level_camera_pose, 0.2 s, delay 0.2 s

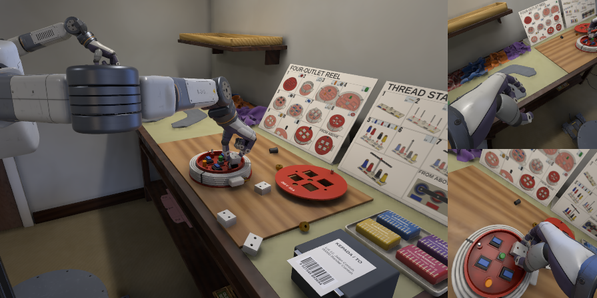R 31 355 783, -15 98 9, 88 9 46, 13, tips 15 27 124, 15 66 125, 7 45 63, -10 43 56, -22 42 51. L -481 195 1263, 10 93 -36, -95 -2 -32, 27, tips 15 -14 124, 21 -77 125, 6 -34 76, -9 -32 67, -20 -34 61. Base. Camera 1225, 0 39 92, 100 0 0
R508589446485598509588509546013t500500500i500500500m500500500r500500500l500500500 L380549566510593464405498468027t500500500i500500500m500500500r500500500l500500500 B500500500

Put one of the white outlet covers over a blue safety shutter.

R508590446481598503588515544000t501519494i503482494r500499500l501500500 Lr500500501l501500501
